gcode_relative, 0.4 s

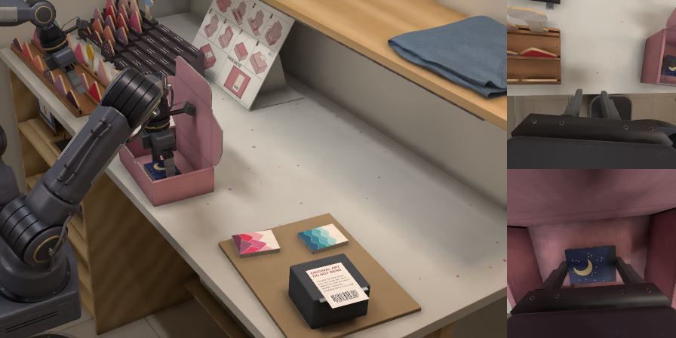R 452 7 25, 10 -1 -99, -8 -100 0, 89. L 365 331 131, 30 -14 -94, -6 -99 12, 34. Base. Camera -262 -1525 1043, 46 72 -52, 85 -53 2

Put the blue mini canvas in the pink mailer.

T1 G91 G1 X-0.4 Y-0.1 Z-3.3 A0.0 B0.0 C0.0 S104.4
